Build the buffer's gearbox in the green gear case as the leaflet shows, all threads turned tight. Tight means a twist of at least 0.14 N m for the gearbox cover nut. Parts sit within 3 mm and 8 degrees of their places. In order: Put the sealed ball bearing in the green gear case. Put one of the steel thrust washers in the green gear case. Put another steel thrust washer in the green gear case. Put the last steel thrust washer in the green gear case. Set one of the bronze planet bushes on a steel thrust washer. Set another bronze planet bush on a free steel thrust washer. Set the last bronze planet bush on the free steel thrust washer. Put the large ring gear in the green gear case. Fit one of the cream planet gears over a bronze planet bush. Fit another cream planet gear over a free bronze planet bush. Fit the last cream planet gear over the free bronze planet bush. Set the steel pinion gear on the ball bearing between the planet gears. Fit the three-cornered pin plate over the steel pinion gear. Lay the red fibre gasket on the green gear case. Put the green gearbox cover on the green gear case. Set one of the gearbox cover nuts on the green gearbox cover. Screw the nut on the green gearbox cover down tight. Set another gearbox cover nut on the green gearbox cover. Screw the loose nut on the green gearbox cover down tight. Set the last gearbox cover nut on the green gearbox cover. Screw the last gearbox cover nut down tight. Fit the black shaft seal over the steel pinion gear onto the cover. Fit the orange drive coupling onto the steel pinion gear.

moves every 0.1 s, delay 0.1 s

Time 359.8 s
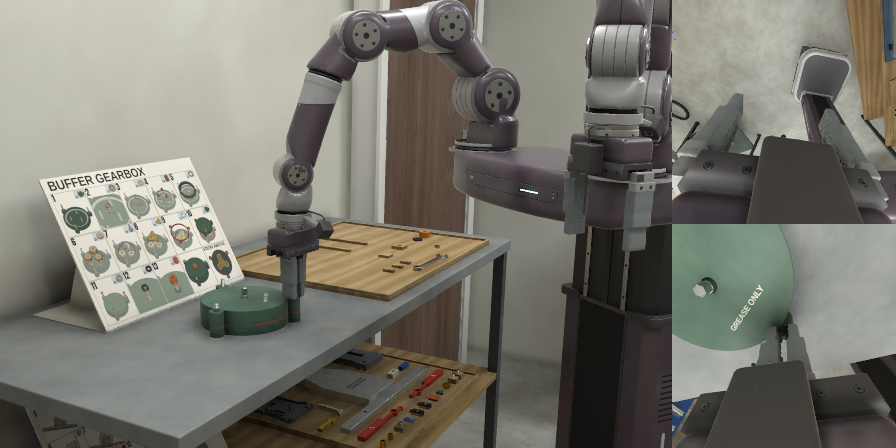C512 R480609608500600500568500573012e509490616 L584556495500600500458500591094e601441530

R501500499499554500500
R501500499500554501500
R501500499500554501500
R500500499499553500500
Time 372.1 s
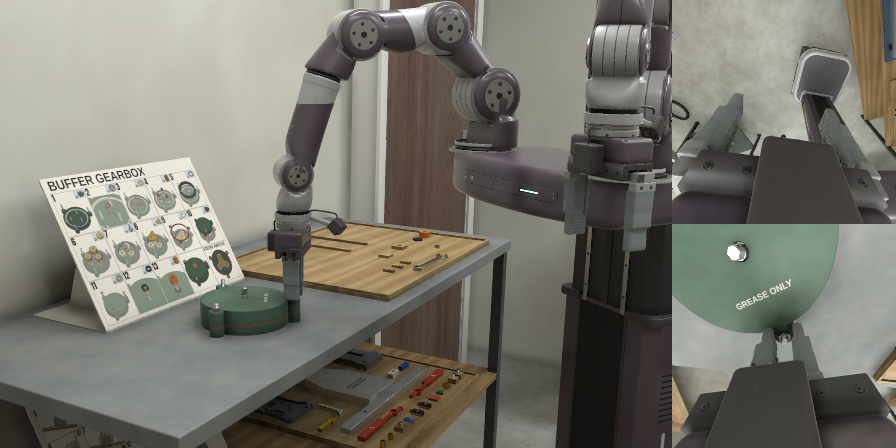C512 R480609607500600501517499598021e508489616 L584556495500600500458500591094e601441530

R502476503
R508473514500497500500
R516478526500495500500
R523488537500494500500
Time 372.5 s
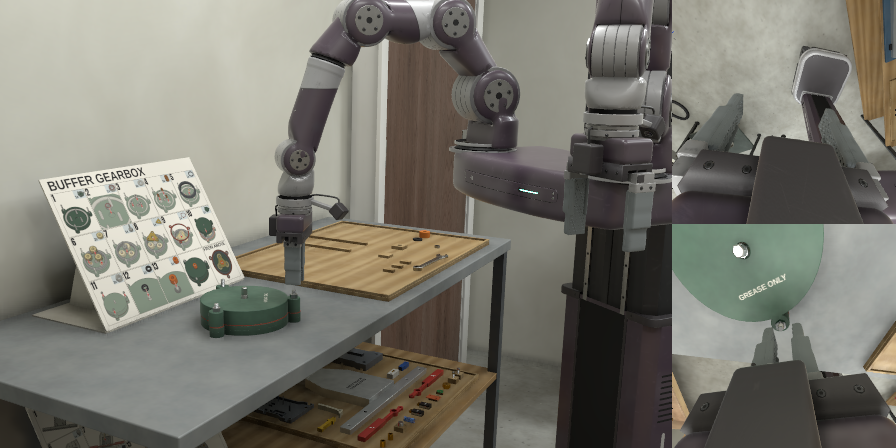C512 R482600611500600500514500599021e512479621 L584556495500600501458500591094e601441530

R527496544500494500503
R528500547500494500500
R529502548500494499500
R529503547500494499500
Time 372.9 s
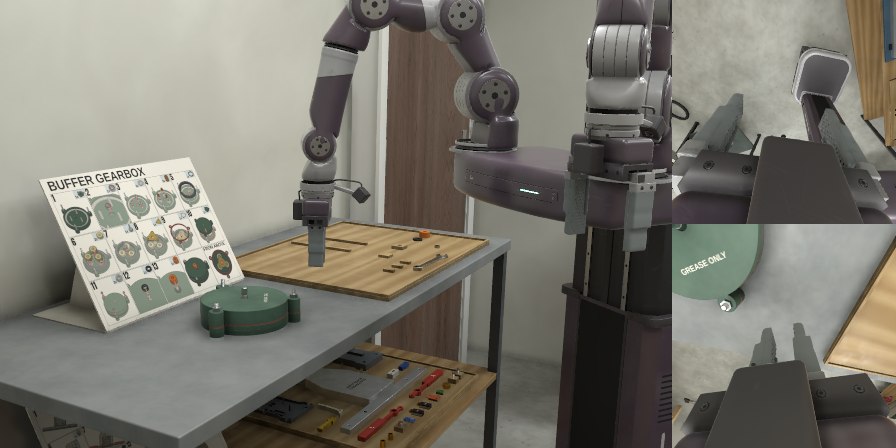C512 R492598628499600500506500600024e515475630 L584556495500600501458500591094e601441530

R529503546501494500500
R529503547501494500500
R529503546500495499500
R528503546500495499500e519502537 Le500500499
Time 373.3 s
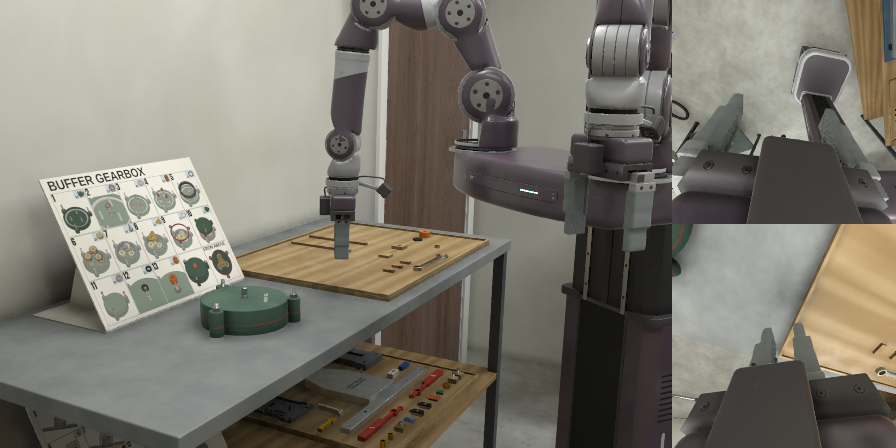C512 R504600649499600500497500600024e519474646 L584556495500600501458500591094e601441530

R528503547501494500500e524504536
R529503547501494500500e523504535 Le501501502
R529503547500494500500e523504536
R528502547500494500500e525504533 Le500499500
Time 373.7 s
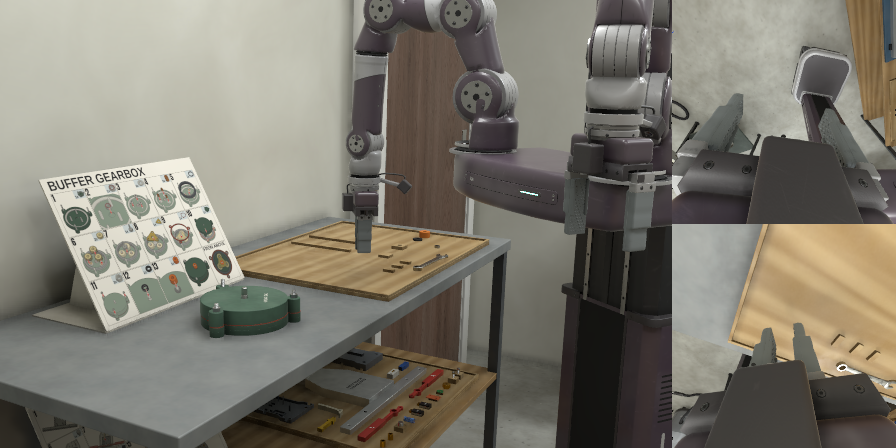C512 R516601669500600499488501599024e528476662 L584556495500600500458500591094e601442531

R528503546501494500500
R529503547501494500500
R529503547501494499500
R529503547501494499500
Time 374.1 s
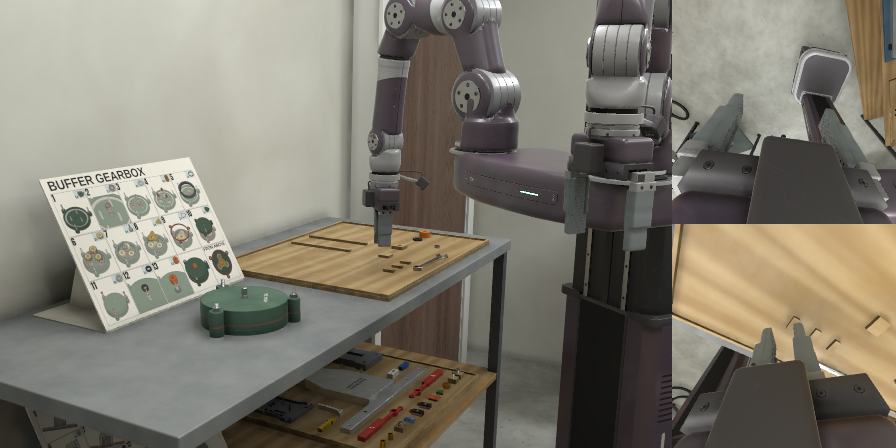C512 R528602689499600499479501598024e539478676 L584556495500600500458500591094e601442530

R528503546501494499500
R528503547501494500500
R528503546501494500500
R528503545501494499500
